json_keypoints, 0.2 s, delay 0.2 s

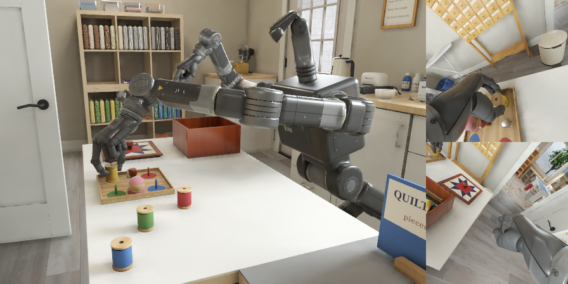R 400 -396 193, 0 0 -100, 100 1 0, 0, tips 33 78 94, 29 110 121, 6 40 64, -10 37 59, -22 38 55. L 754 98 39, 1 -2 -100, -92 -38 0, 24, tips 15 -26 124, 24 -66 126, 6 -65 125, -10 -42 56, -22 -42 51. Base. Camera 798 966 328, -34 -91 -25, -94 35 0
{"right": {"points": [399.9, -395.5, 313.4, 390.1, -396.2, 193.4, 410.1, -396.0, 193.4], "thumb": [32.7, 78.2, 94.5], "index": [28.5, 109.8, 121.5], "middle": [5.5, 40.1, 64.0], "ring": [-10.0, 37.4, 59.1], "little": [-22.0, 37.8, 54.6]}, "left": {"points": [753.2, 101.2, 159.2, 733.3, 90.0, 39.4, 774.4, 107.0, 39.2], "thumb": [15.4, -26.2, 124.2], "index": [23.7, -65.9, 125.7], "middle": [5.7, -65.4, 125.1], "ring": [-9.8, -42.1, 56.2], "little": [-21.9, -41.6, 50.8]}, "base": [0.0, 0.0, 0.000]}

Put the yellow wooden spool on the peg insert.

{"right": {"points": [400.5, -395.3, 313.0, 390.7, -396.1, 193.0, 410.7, -396.0, 193.0], "thumb": [32.7, 78.1, 95.3], "index": [28.6, 109.7, 121.5], "middle": [5.5, 39.7, 64.2], "ring": [-10.1, 37.0, 59.5], "little": [-21.8, 37.8, 54.7]}, "left": {"points": [754.2, 101.2, 164.5, 731.8, 89.1, 44.8, 777.0, 107.8, 44.4], "thumb": [15.2, -23.7, 124.3], "index": [23.3, -68.5, 125.5], "middle": [5.6, -68.1, 125.1], "ring": [-9.8, -41.3, 56.2], "little": [-21.5, -41.6, 50.7]}, "base": [0.1, 0.0, 0.000]}
